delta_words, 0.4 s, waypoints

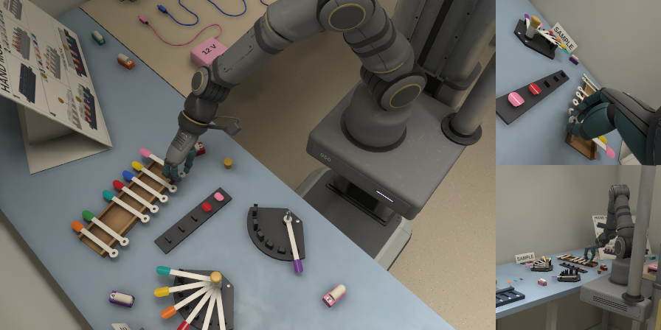R -134 869 530, -4 100 -4, -68 -5 -74, 11, tips 13 28 104, 17 52 105, 4 52 106. Base. Camera 1717, 1 84 54, 100 -1 0

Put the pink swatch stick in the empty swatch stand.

R right 56 up 35 near 24 ccw 28 close 11t501507498i500497499m500497499 B500500500
